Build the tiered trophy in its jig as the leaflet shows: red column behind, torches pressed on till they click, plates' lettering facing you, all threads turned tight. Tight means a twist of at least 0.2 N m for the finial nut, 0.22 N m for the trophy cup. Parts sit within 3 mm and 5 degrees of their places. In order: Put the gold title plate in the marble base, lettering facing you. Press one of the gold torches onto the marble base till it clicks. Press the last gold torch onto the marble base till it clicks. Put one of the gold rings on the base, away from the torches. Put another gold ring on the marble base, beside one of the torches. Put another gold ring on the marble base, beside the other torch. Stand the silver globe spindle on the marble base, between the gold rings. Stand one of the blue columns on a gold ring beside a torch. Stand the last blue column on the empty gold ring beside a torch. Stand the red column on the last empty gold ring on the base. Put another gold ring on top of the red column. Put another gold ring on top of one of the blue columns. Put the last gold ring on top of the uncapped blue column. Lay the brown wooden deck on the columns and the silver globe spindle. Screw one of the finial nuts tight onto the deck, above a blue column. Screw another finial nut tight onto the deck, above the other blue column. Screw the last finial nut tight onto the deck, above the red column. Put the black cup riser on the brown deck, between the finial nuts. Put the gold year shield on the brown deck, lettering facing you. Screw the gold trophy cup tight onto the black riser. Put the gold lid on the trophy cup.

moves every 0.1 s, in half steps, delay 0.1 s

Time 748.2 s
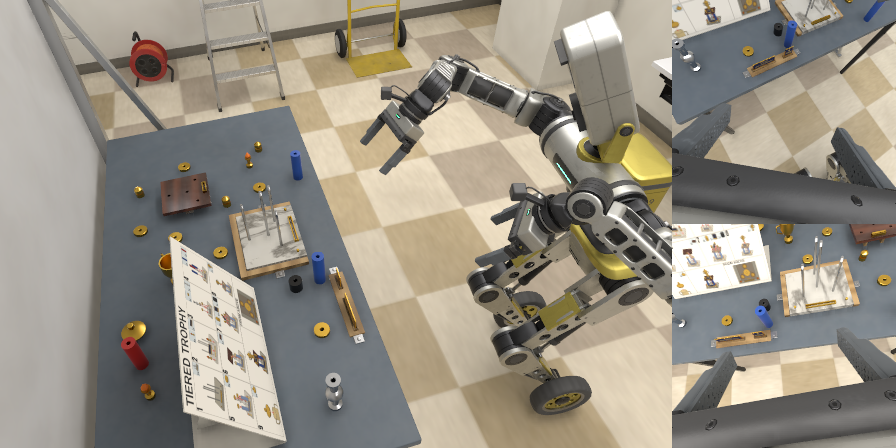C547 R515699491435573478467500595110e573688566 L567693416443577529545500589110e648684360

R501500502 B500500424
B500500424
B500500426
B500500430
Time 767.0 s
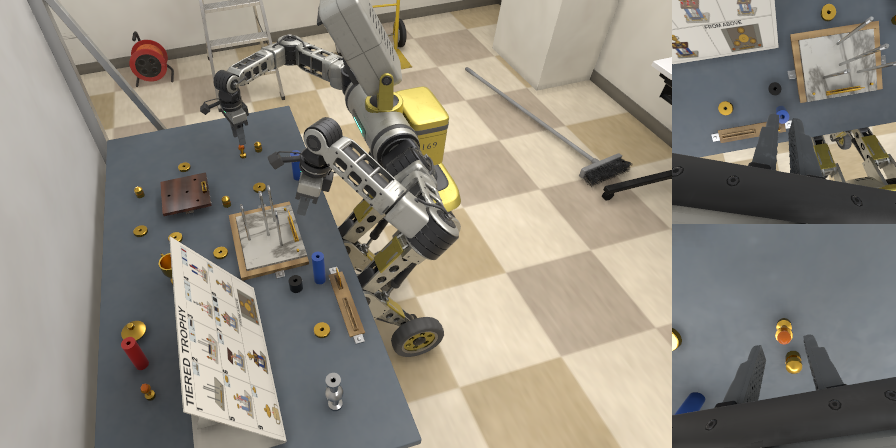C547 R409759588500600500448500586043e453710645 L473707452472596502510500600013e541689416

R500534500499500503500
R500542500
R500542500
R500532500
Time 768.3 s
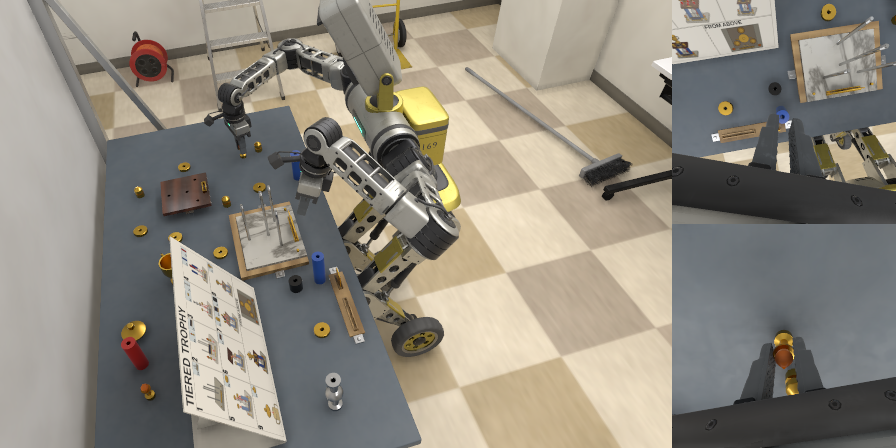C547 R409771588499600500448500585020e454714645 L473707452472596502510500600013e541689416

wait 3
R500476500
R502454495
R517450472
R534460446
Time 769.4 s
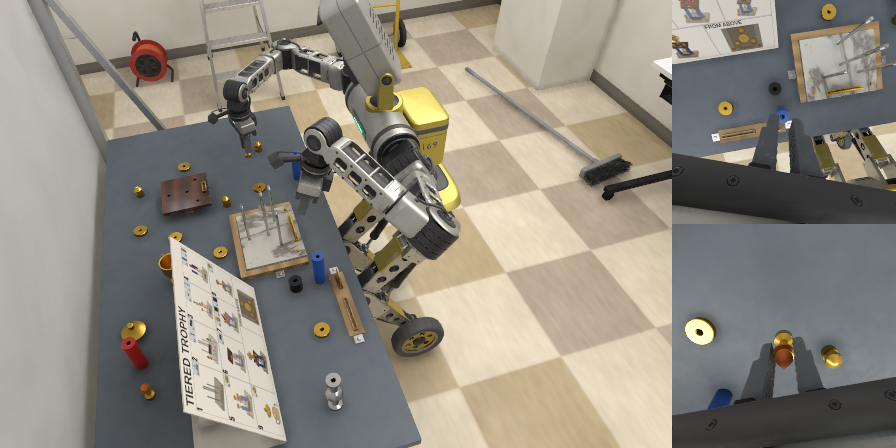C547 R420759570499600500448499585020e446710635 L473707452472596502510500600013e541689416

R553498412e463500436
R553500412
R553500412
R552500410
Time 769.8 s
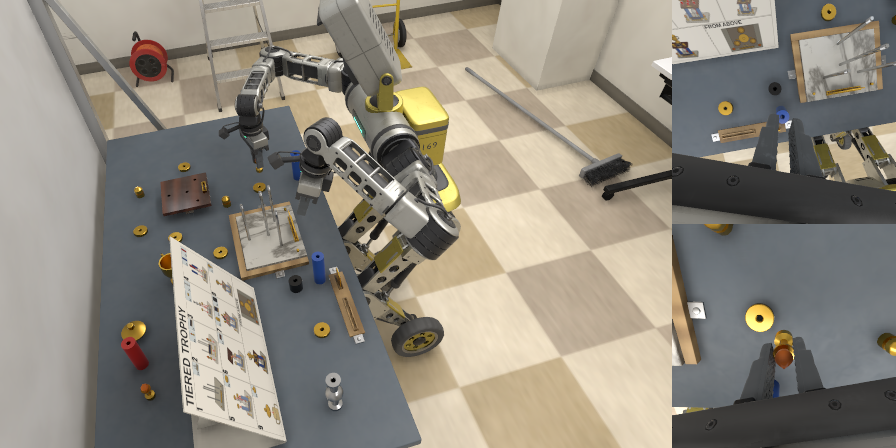C547 R432759551499600500448499585020e438710620 L473707452472596502510500600013e541689416

R552500410
R551500413
R551500413
R550500416
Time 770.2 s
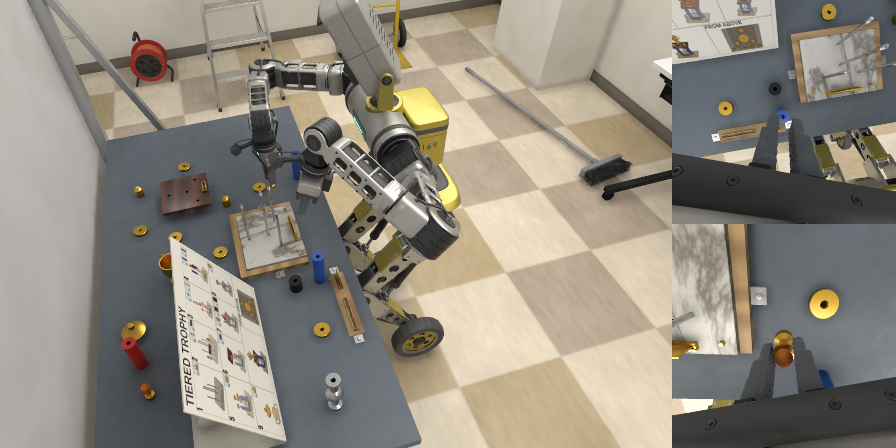C547 R442759534499600500448499585020e434710605 L473707452472596502510500600013e541689416

R542504431
R531510449
R517514472
R507514488
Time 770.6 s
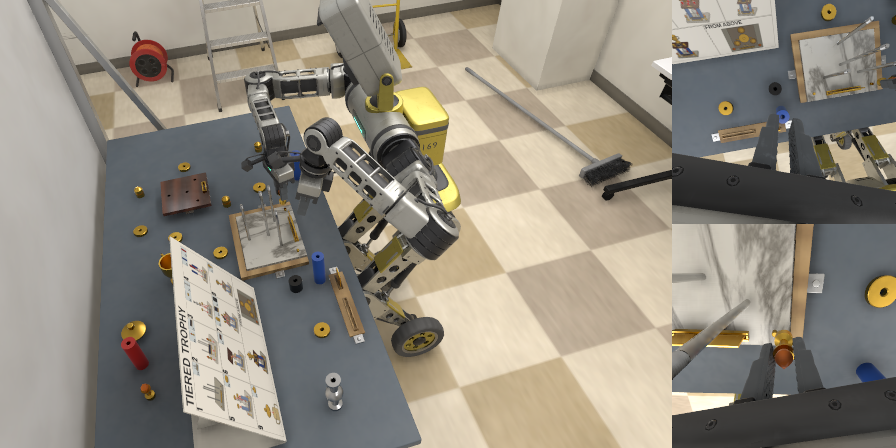C547 R451760518499600500448499585020e433711588 L473707452472596502510500600013e541689416

R502510495
hold
hold
hold
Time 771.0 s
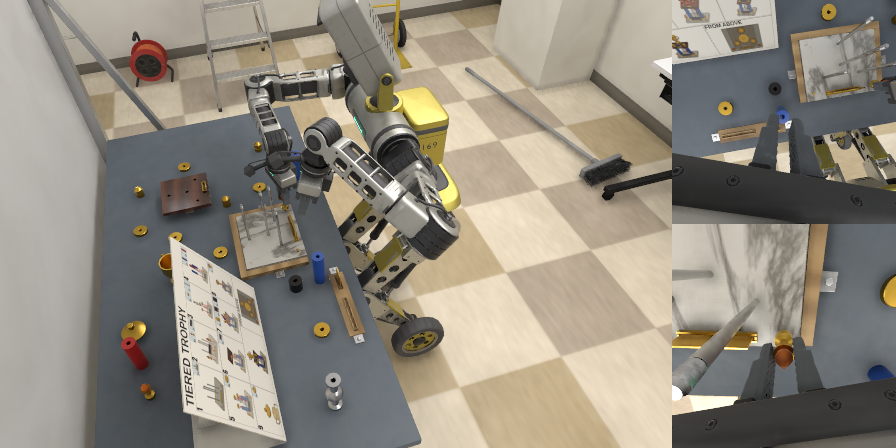C547 R452762516499600500448500585020e433712586 L473707452472596502510500600013e541689416

R499502503
R499506503
R500510500
R500512500
R500512500
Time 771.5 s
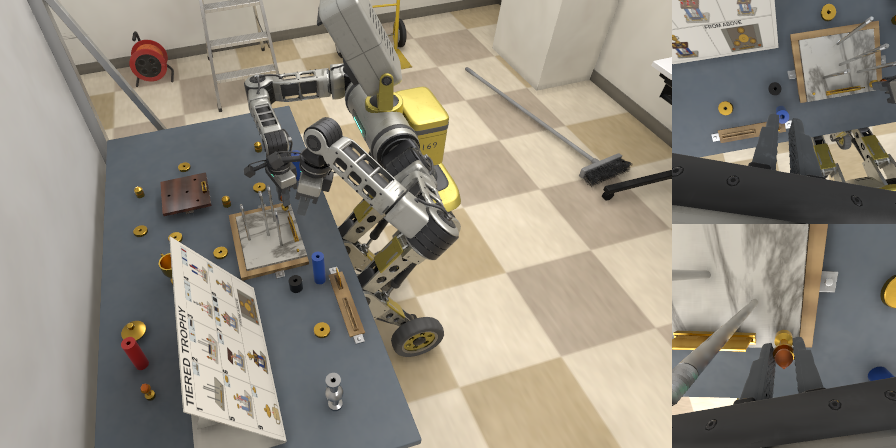C547 R452764517499600500448500585020e433713586 L473707452472596502510500600013e541689416

R500512500
R500510500
R500512500
R500518500
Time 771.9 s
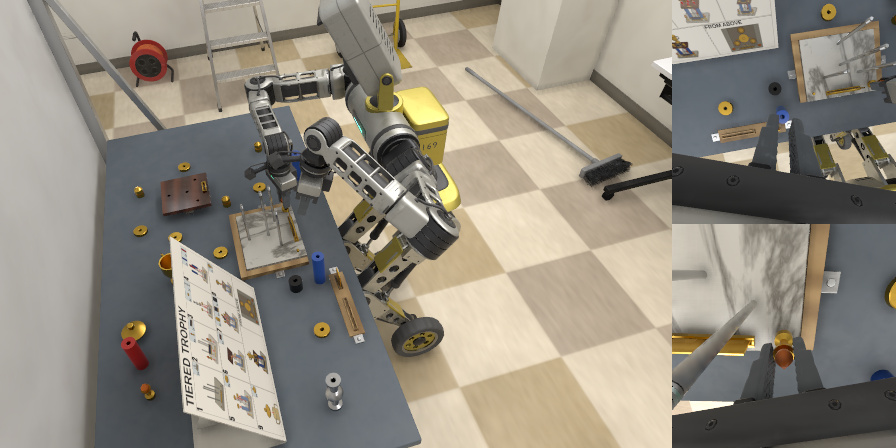C547 R452765517499600500448500585020e434714586 L473707452472596502510500600013e541689416

R500522500
R500526500
R501530502
R497502499500500500500
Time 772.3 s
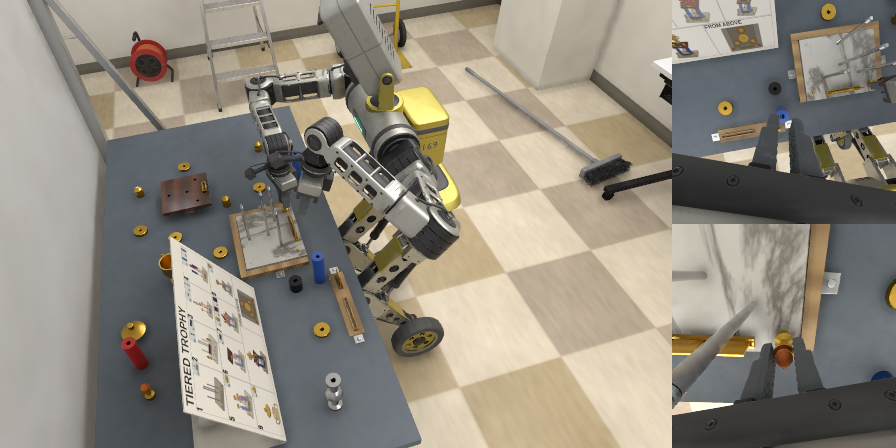C547 R452766517498600499448500585020e434714587 L474707452472596502510500600013e541689416

R500502500
hold
hold
hold
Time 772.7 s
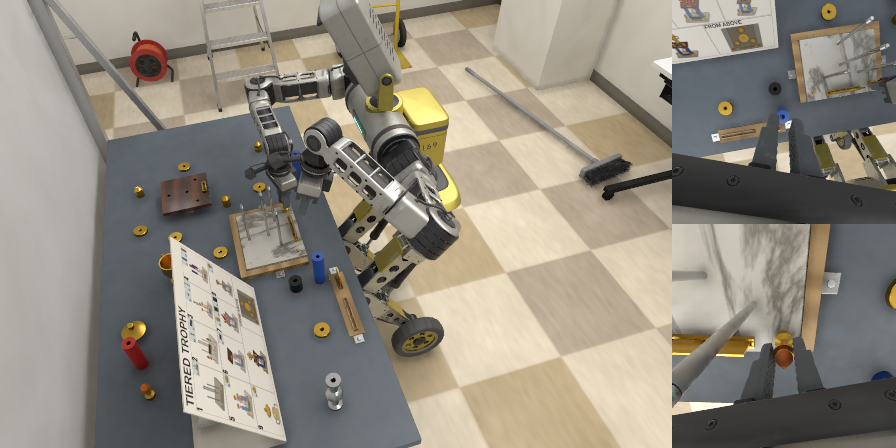C547 R452766517499600500448500585020e433714587 L473707452472596502510500600013e541689416

hold
R501498502
R503496501
hold
hold
R500500500
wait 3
R500500500500500500512
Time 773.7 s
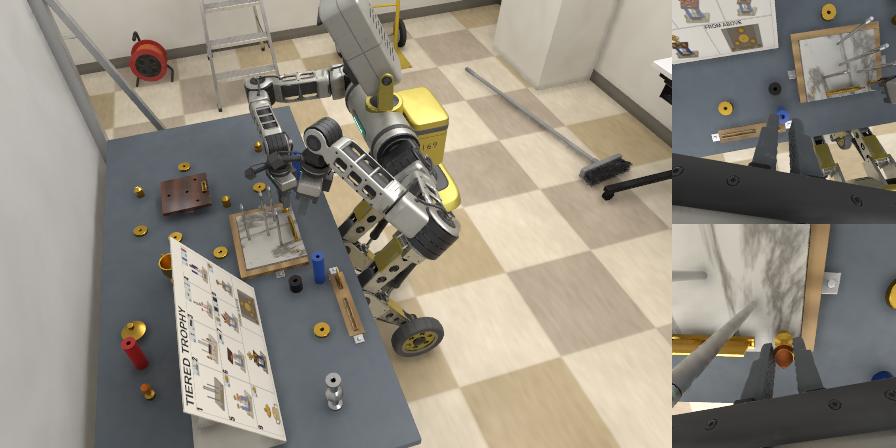C547 R452766517499600499448500585020e433714587 L473707452472596502510500600013e541689416

hold
hold
hold
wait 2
R501476502
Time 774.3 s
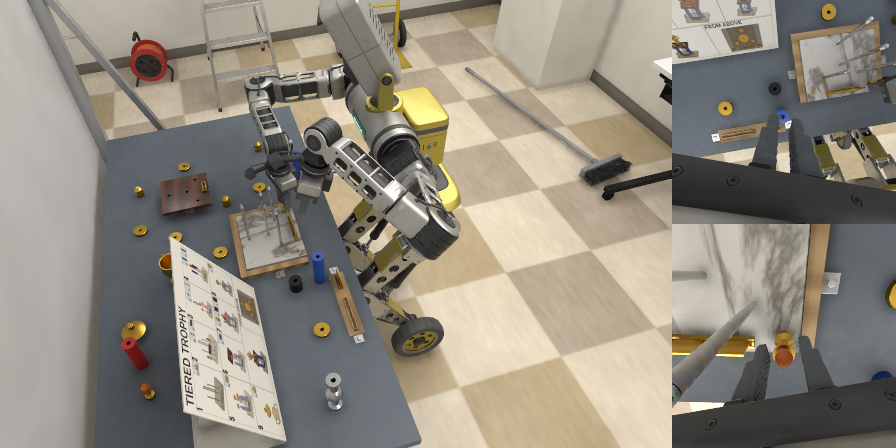C547 R452766517499600499448500585032e433714587 L473707452472596502510500600013e541689416

R501448502
R500430504
R498422514500502500511
R490424540501504502500
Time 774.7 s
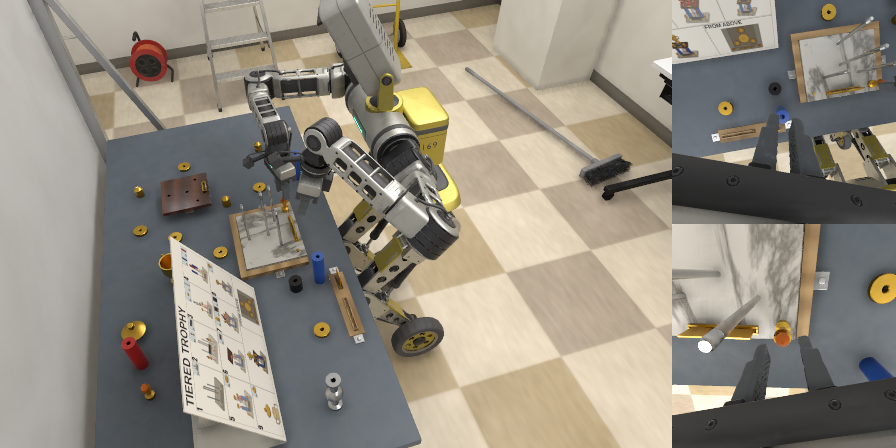C547 R452752518498600499448500586032e433706588 L473707452472596502510500600013e541689416

R485430565499504503500e503450565
R482436578499504503500e508448581
R482440582499504503500e513460582
R481446585499504503500e521462590
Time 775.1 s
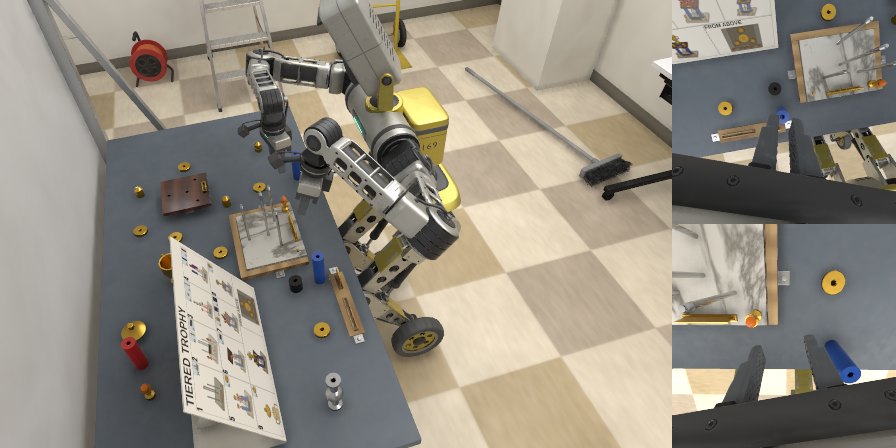C547 R448737534496600498451499587043e435697604 L473707452472596502510500600013e541689416

R480452587499504503500e529464597
R480460592499504503500e533482597
R479468594499506503500e538496593
R478476597500506504500
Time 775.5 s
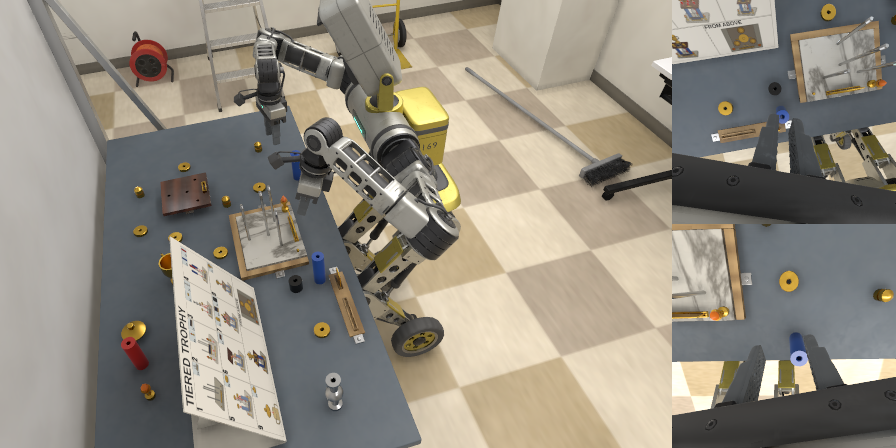C547 R444728554493600497454500589043e442692625 L473707452472596502510500600013e541689416

R477482600498506505500
R477488600497506504500
R477492600499504503500
R477496600500504504500
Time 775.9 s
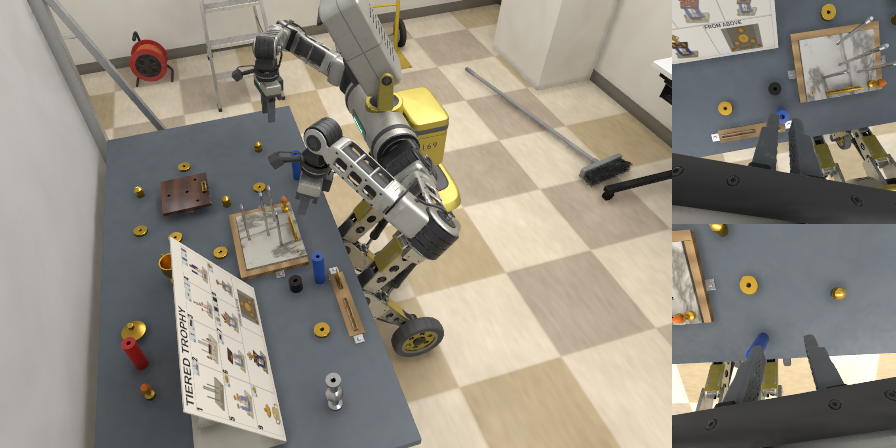C547 R439725573490599495457500590043e451696641 L473707452472596502510500600013e541689416

R477500600500506504500
R477500600500506504500
R477500600498506505500
R477498600498506505500
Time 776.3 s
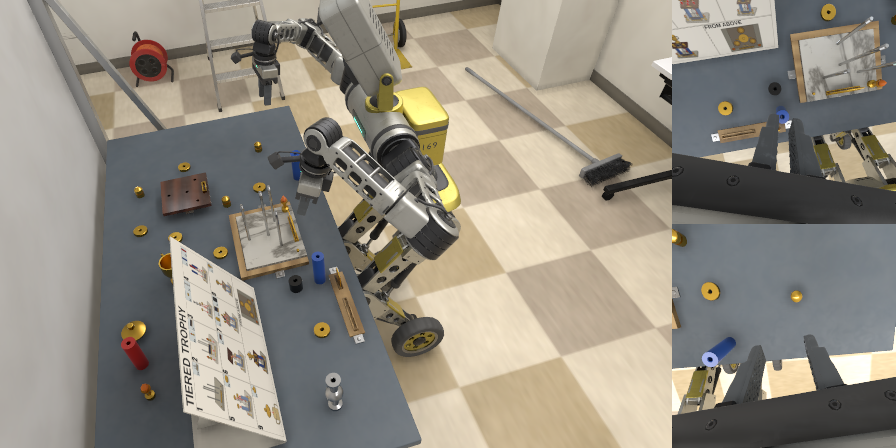C547 R434725595487599494461500592043e466702656 L473707452472596502510500600013e541689416

R477500600500506504500
R477500600500506504500
R479500594500504504500
R484510577500504504500
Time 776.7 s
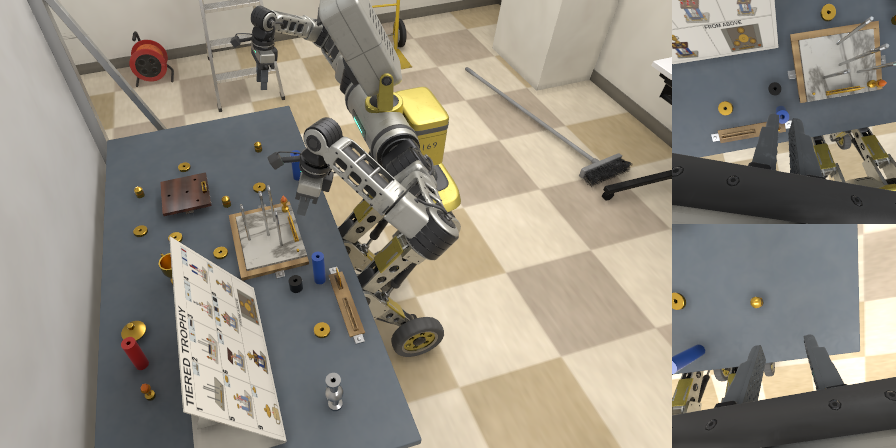C547 R429724618483598494465500594043e482707664 L473707452472596502510500600013e541689416

R488522553
R493524528
R496518511
R498510501
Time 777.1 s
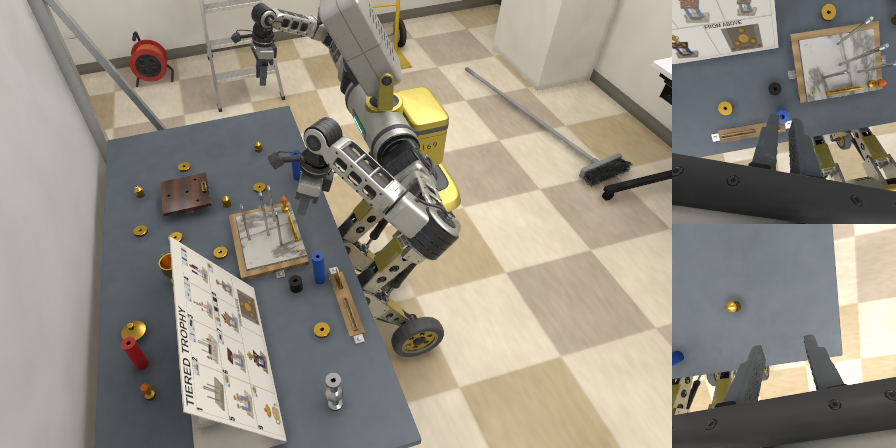C547 R427729627482598494466500594043e490709666 L473707452472596502510500600013e541689416

hold
hold
hold
R500496500 L500496500
R500486500e500488500 L500486500e500486500
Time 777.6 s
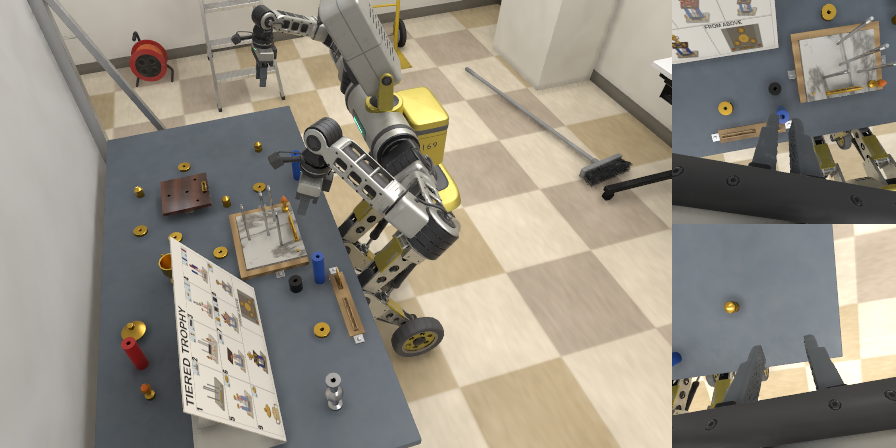C547 R427729627482598494466499594043e490709666 L473707452472596502510500600013e541689416

R500472500e503472501 L500472500e500470500
R500458500e500460500 L500458500e500458500
R500448500e497458499 L500450500e498454501
R500450500e497458499 L500450500e498454501
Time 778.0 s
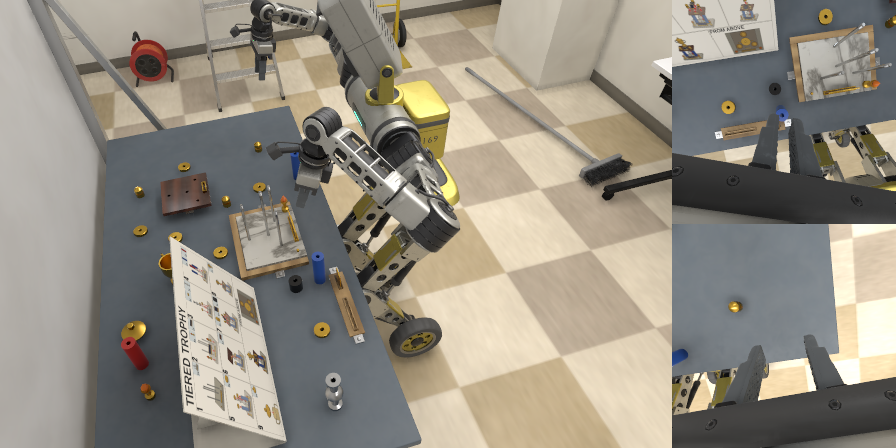C547 R427722628482598494466499594043e490703666 L473699452472596502510500600013e541683416

R500456500e500458500 L500454500e498456501
R500460500e502458499 L500460500e500460500
R500460500e500460500 L500460500e500460500
R500460500e500462500 L500460500e500460500
